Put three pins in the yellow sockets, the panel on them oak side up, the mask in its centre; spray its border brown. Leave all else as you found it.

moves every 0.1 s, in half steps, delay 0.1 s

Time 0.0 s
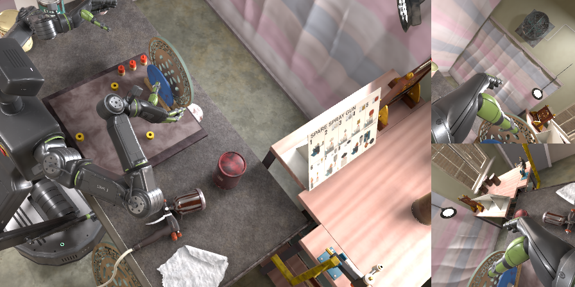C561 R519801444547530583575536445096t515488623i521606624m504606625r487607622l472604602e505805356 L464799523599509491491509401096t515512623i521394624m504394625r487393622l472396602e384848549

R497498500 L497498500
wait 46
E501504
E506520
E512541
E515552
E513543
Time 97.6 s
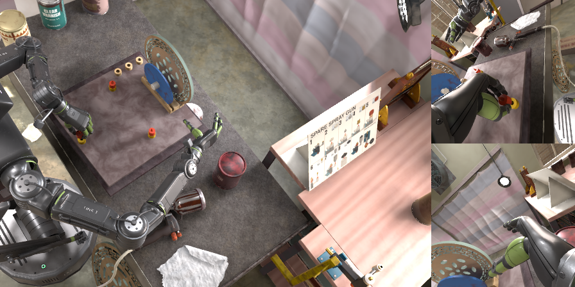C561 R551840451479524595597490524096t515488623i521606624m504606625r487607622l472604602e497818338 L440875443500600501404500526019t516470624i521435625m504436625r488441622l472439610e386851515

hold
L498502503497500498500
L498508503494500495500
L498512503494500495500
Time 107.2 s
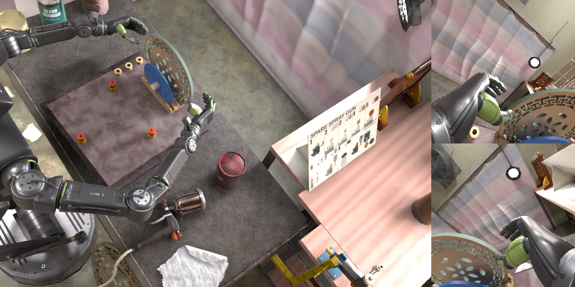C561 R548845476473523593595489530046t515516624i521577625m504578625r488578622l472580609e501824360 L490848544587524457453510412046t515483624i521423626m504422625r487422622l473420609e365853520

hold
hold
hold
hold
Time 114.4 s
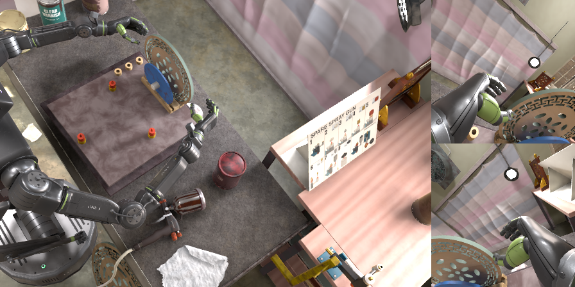C561 R551845470472523593594489531046t515516624i521577625m504578625r488578622l472580609e494850359 L490848544587524456453510412046t515483624i521423626m504422625r487422622l473420609e365853520

hold
hold
hold
hold
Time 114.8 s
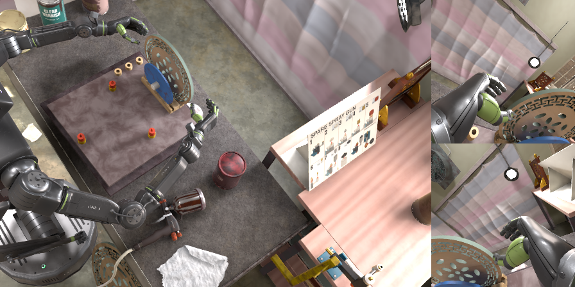C561 R551845470472523593594489531046t515516624i521577625m504578625r488578622l472580609e494850359 L490848544587524456453510412046t515483624i521423626m504422625r487422622l473420609e365853520

hold
hold
hold
hold
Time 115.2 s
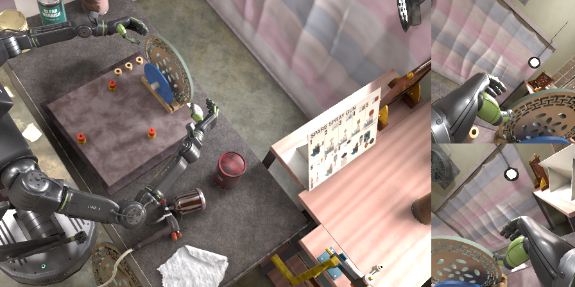C561 R551845470472523593594489531046t515516624i521577625m504578625r488578622l472580609e494850359 L490848544587524456453510412046t515483624i521423626m504422625r487422622l473420609e365853520

hold
hold
hold
hold
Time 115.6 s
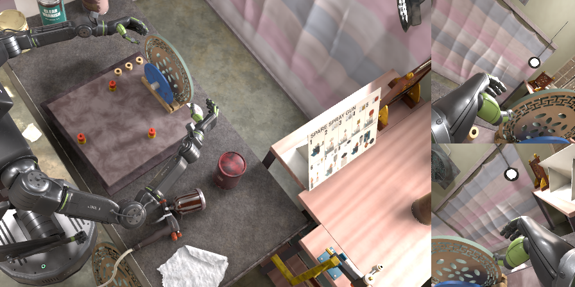C561 R551845470472523593594489531046t515516624i521577625m504578625r488578622l472580609e494850359 L490848544587524456453510412046t515483624i521423626m504422625r487422622l473420609e365853520

hold
hold
hold
hold
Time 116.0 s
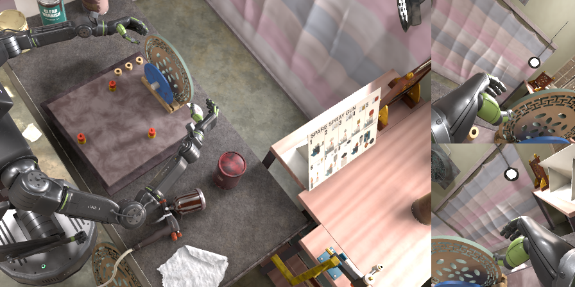C561 R551845470472523593594489531046t515516624i521577625m504578625r488578622l472580609e494850359 L490848544587524456453510412046t515483624i521423626m504422625r487422622l473420609e365853520

hold
hold
hold
hold
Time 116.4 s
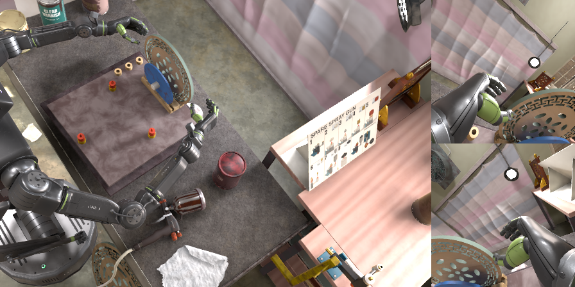C561 R551845470472523593594489531046t515516624i521577625m504578625r488578622l472580609e494850359 L490848544587524456453510412046t515483624i521423626m504422625r487422622l473420609e365853520

hold
hold
hold
hold
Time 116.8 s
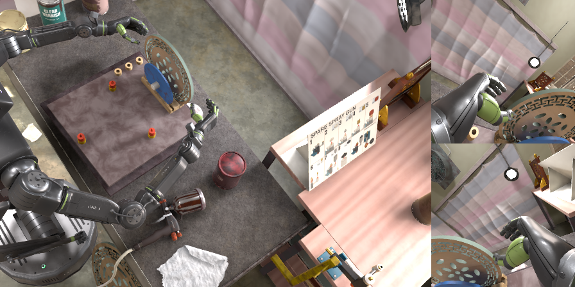C561 R551845470472523593594489531046t515516624i521577625m504578625r488578622l472580609e494850359 L490848544587524456453510412046t515483624i521423626m504422625r487422622l473420609e365853520

R486498515
R474500531 L501498496
R468500543501498498500 L509498484
R468502543 L520500473503500500500
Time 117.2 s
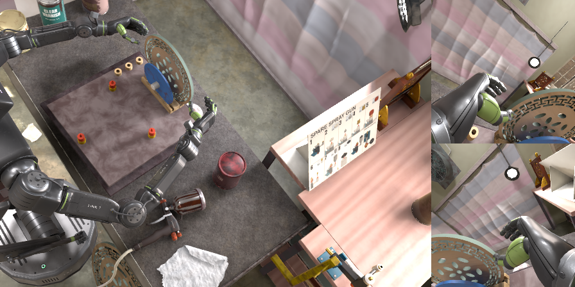C561 R549846474472523593594489531046t515516624i521577625m504578625r488578622l472580609e494849361 L490848543587524456453510412046t515483624i521423626m504422625r487422622l473420609e366853520

R464508541 L529504464
R465508536t500505500i500495500m500495500r500495500l500494500 L530508460t500495500i500506500m500505500r500505500l500506500
R471506528 L525508464
R476504522t500505500i500495500m500495500r500495500l500494500 L519506472t500495500i500507500m500505500r500506500l500506500
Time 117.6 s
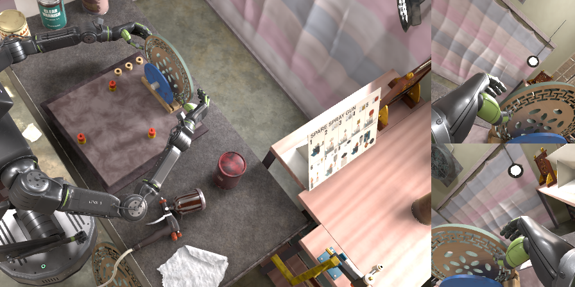C561 R542848483472523593594488531044t515517624i521576626m504576625r488577622l472578609e494849365 L496849537587524457453511412043t515482624i521424626m504424625r487423622l472422609e371858517

R483502512t500504500i500495500m500495500r500495500l500495500 L509502484t500496500i500507500m500505500r500506500l500506500
Rt500503500i500495500m500495500r500495500l500495500 Lt500496500i500507500m500505500r500506500l500506500
Rt500504500i500494500m500495500r500495500l500495500 L498498499t500496500i500507500m500505500r500506500l500505500
Rt500504500i500494500m500495500r500495500l500495500 Lt500496500i500507500m500505500r500506500l500505500
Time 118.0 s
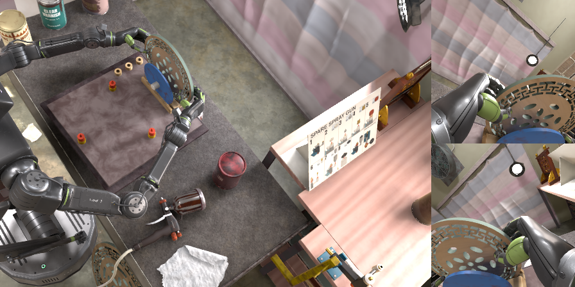C561 R539849486472523593594488531031t515523624i521569626m504569625r488570622l472570609e494849367 L499850534587524457453511412029t515476624i521434626m504431625r487432622l472430609e374860514

Rt500504500i500494500m500495500r500495500l500495500 Lt500496500i500507500m500505500r500506500l500505500
Rt499504500i500494500m500495500r500495500l500495500 Lt500495500i500507499m500505500r500506500l500505500
Rt499504500i500494500m500495500r500495500l501495500 Lt500495500i500507499m500505500r500506500l500505500
Rt500505500i500494500m500495500r500495500l501495500 Lt500495500i500506500m500505500r500506500l500504500
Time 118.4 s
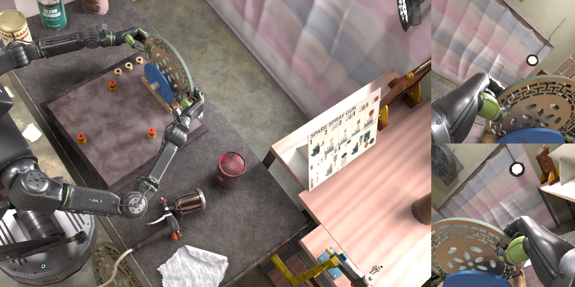C561 R539849486472523593594488531019t515528624i521561626m504563625r488563622l472564609e494849367 L499850534587524457453511412016t515471624i521443626m504437625r487439622l472437609e374860514

Rt500505500i500494500m500495500r500494500l500495500 Lt500501500i499501500m500505500r500506499l500504500
Rt500499500i500494500m500495500r500494500l500501500 Li499500499m500505500r500502499l500505500
Rt500500499i500499499m500495500r500494500l500501500 Lt500499499m500506500l500505500
R497498500i500499499m500495500r500499499 Lm500506500l501502500
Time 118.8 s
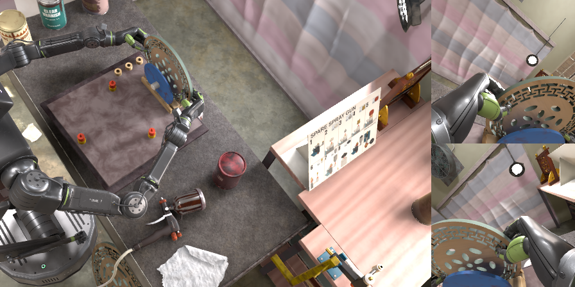C561 R539849486472523593594488531012t515529625i521556627m504556625r488557622l472560610e494849367 L499850534587524457453511412013t515472625i521445626m504444626r487444622l472442609e373860514

Rt501508498i500494498m500499499r500498499l500499500 Lt500490498i500504499m500501499
Rt502521494i499488496m500497497r500496498l500498500 Lt502478494i500510497m501503497r500502499l501501500
Rt503531489i498483493m500493496 Lt503468488i499515494m501506495r501504498
Rt504534487i498481492m500492496r501495498l501497499 Lt503467486i499516492m501509495r501505498l501503499
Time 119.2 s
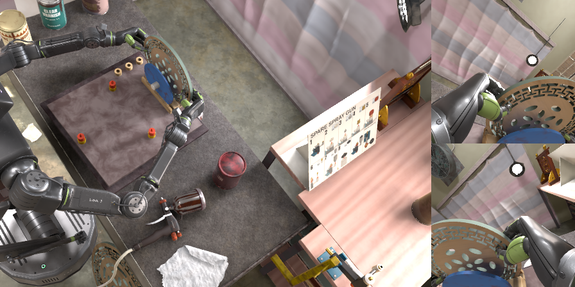C561 R539849486472523593594488532009t515530624i521554626m504555625r487556622l472561609e494849367 L499850534587524457453511412009t515470625i521446625m504446626r487444622l472443609e373860514

Rm501492496r501494498 Lt503467486i498518492m500510495l501504499
Ri501480491
Rt504533486l500498500
R500496500i498482492l500499500 L500494497t503467486
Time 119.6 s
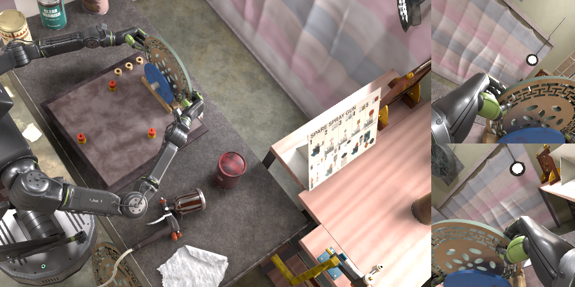C561 R539849486471523593594489532008t515530625i521553626m504554625r487555622l473560609e494849366 L499850534587524456453511413007t516469624i527447625m504446625r488444622l472444609e373860515

R500480500 L500478497
R500460500r501494497l500497499 L500458497
R500444500 L500442497i492518492l502502499
R500436503 L498436499
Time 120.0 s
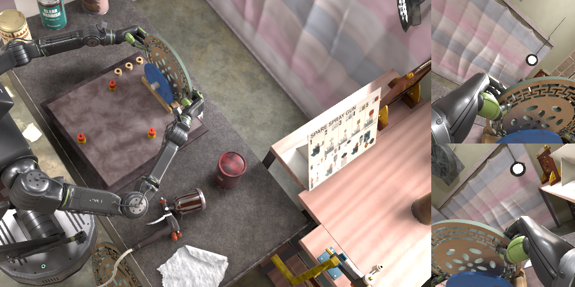C561 R539846486471523593594489532008t514531624i521553626m505554625r487555622l472560609e495848366 L499847534586525456452511413007t516470624i527448625m503446625r488444622l472445609e374859515

R504422505499502502500 L502420501497498500500t504467486i493519491l503502499
R507408508496502505500 L505406504495498504500e528456516
R510394507495504506500 L508394503494498505500e536444519
R510390507495504506500 L506390505494498505500e540440517
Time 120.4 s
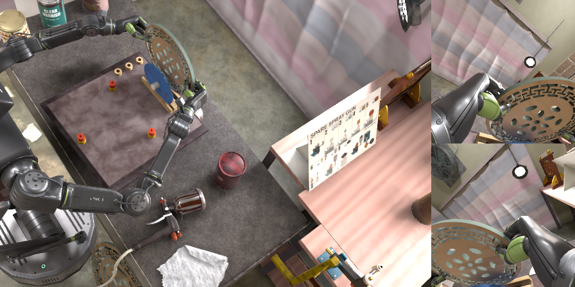C561 R540830486470524592594491533008t514531624i521553626m505554625r487555622l472559609e497841368 L499832534586525455452508413008t514469624i523447626m503446625r488444622l471445609e377852518

R510388507494504508500 L506388505494498505500e543436512
R510386507494504508500 L506386505494498505500t506467486i497519490r501506498l504501500e546430509
R505388504491504508500 L504386501491498508500e545422506
R498392499488502513500 L496390495488498513500
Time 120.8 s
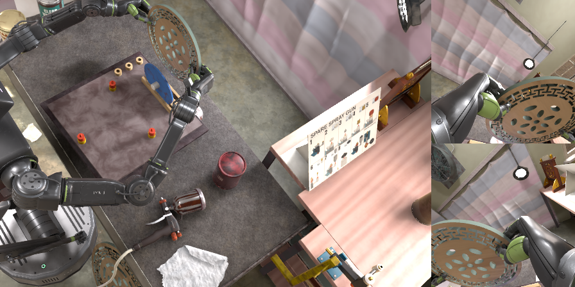C561 R542808488469527591594497533008t514530624i521553626m505554625r487555622l472559609e500828374 L501809536585528454452502412007t514469624i522447626m503446625r488444622l471445609e385839521

R484414485483504520500 L480410483483498520500
R469440474478504526500 L468438473476498525500i499518491l504501499
R461468468477504528500i498481491l501498500 L461466466475496526500
R456488465477504528500 L458484463477498528500
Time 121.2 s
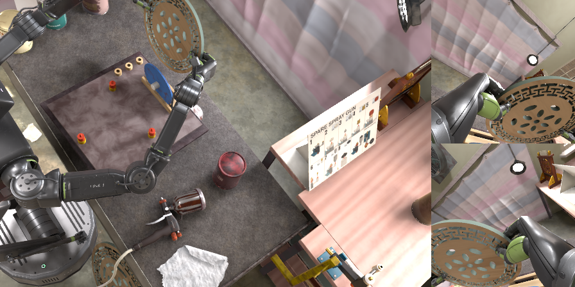C561 R539790486464533587593514533008t514530624i521553626m505554625r487555622l472559609e500813378 L498792533580534451453485413007t514469624i520447625m503446625r488444622l471445609e391823522

R455512464476504529500 L456506462476498529500
R455526464476504529500 L454524461474498528500t507468486i501517492l504500500
R453546462474502528500 L453544460474498528500
R450562460475502526500 L453560460476500529500
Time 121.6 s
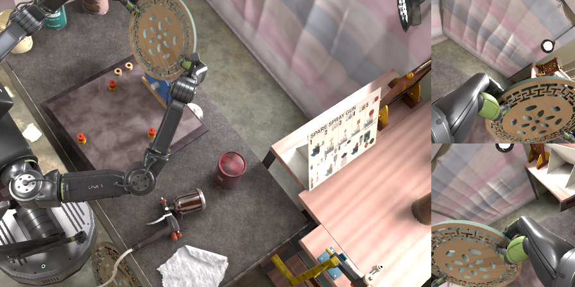C561 R529792478457539581588539528008t515530625i524552626m505554625r487555622l473560610e501808374 L489793525573541445460461417007t514469624i519447625m503446625r488444622l472444609e390819523

R448576459474502528500 L451572458476500529500
R448582459474502528500 L452578457476500529500e475532506
R447586458474502528500 L451584456476498529500e471538506
R447588458475502526500 L450584457476498529500e473542502
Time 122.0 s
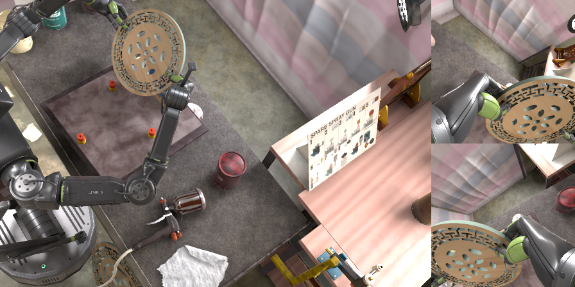C561 R519806469448543574577561519008t515530625i524552626m505554625r487555622l473560610e502812367 L478808517564545437470440426007t515468624i520446625m503446625r488444622l472444609e385824525

R446588459475502526500 L451584458476500529500e474540501
R447588458475502526500 L451584458476500529500
R447590458474500528500t504533486i495481491m500494497r501495498l501497499 L450586457476498529500t506469487i500519491r500507497l502501499
R447588458474500528500 L452586457476498529500
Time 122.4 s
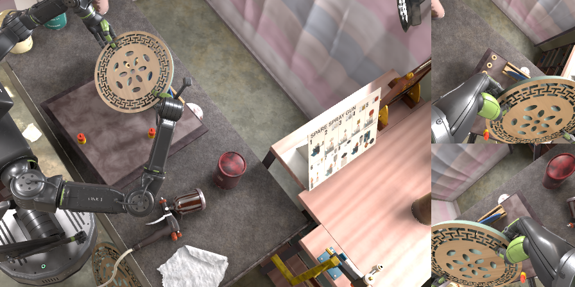C561 R508825460439543567563578507008t515530625i524552626m505554625r487555622l473560610e501820360 L468826508554546429485423438007t515468624i520446625m503446625r488444622l472444609e378833525

R447590460475502526500 L454588461477500528500e462526501
R452588464478502523500 L458588463479500524500e456522502
R458590469481500518500i496480490l500498499 L461590468483498522500e462528497
R466588475484500515500 L471586476486498519500
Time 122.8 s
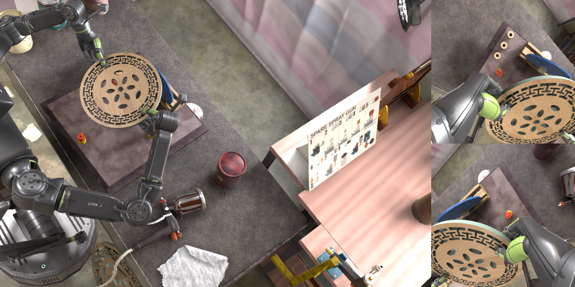C561 R498843452431540560546589493008t515530624i523552626m504554625r487555622l473559609e500827354 L458844500545543422500412452007t515468624i518446625m503446625r487444622l471444608e369840525

R474584481486500512500 L479582482489500514500
R482578487490500507500 L485576486493500512500
R489560492492500504500 L490558490496498509500
R492540494 L495538494
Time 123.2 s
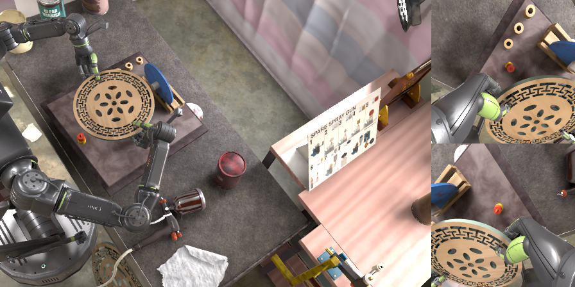C561 R493861447426538556536592485008t515531624i521553626m504554625r487555622l472559609e498834351 L453862495540541418510409460007t515468624i518446625m503446625r487444622l471444608e364847523

R492520497497502500500 L497518498500498503500
hold
Lt506469487l502499500
hold
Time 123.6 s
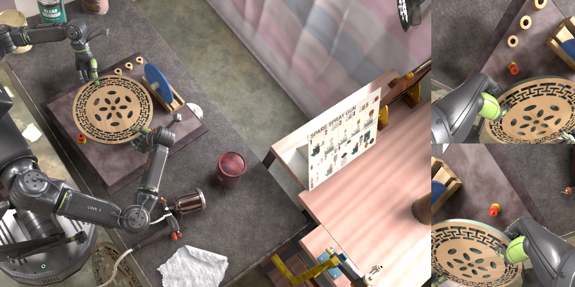C561 R492867447426537556534593484008t515531624i521553626m504554625r487555622l472559609e497837350 L452868495540540418512409461007t515468624i518446625m503446625r487444622l471444608e362849522

hold
hold
Rt505532486l502499500
hold
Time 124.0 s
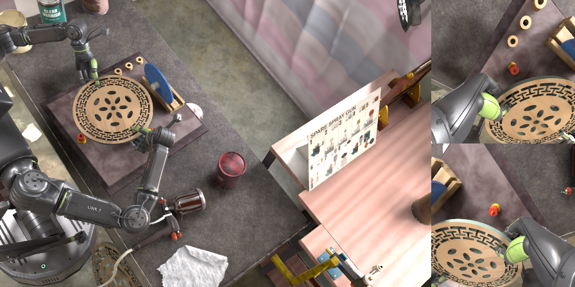C561 R492867447426537556534593484008t515531624i521553626m504554625r487555622l472559609e497837350 L452868495540540418512409461007t515468624i518446625m503446625r487444622l471444608e363849523

R498498499497500498500
hold
hold
hold
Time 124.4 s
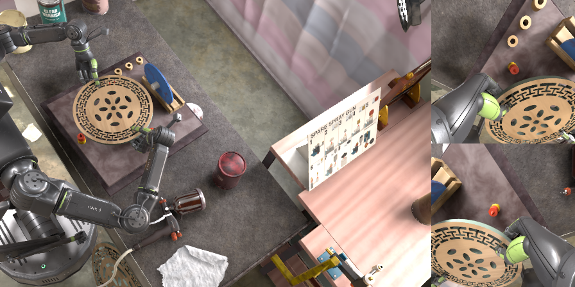C561 R492867447426537556534592483008t515531624i521553626m504554625r487555622l473560609e498837351 L452867495540540418512409461007t515468624i518446625m503446625r487444622l471444608e363849522

hold
hold
hold
hold
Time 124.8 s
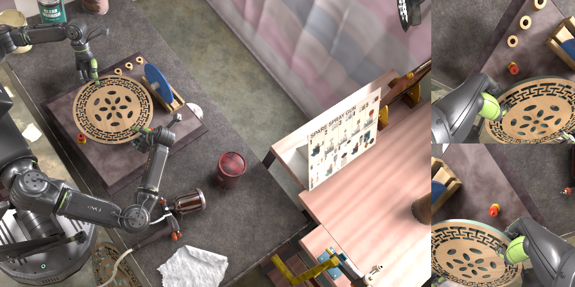C561 R492867447426537556534592483008t515531624i521553626m504554625r487555622l473560609e498837351 L452867495540540418512409461007t515468624i518446625m503446625r487444622l471444608e363849523

Rt505532487i499479490l500499500
hold
Lt505469487i502520491r501507497
Rl500498499
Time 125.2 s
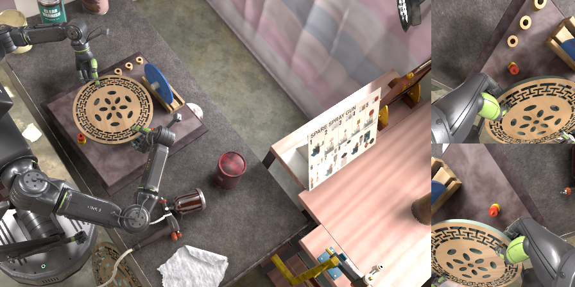C561 R492867447426537556534593483008t514531624i520553626m504554625r487555622l472560609e498837351 L452867495540540418512409461007t515468624i518446625m503446625r487444622l471444608e363849523

hold
hold
Lm501509496l501499501
hold
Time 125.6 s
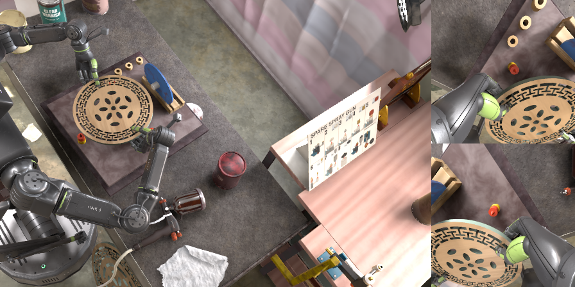C561 R492867447426537556534592483008t514531624i520553626m504554625r487555622l472560609e498837351 L452867495540540418512409461007t514468624i518446625m503446625r487444622l471444608e363849523

hold
hold
Ll501501500
hold
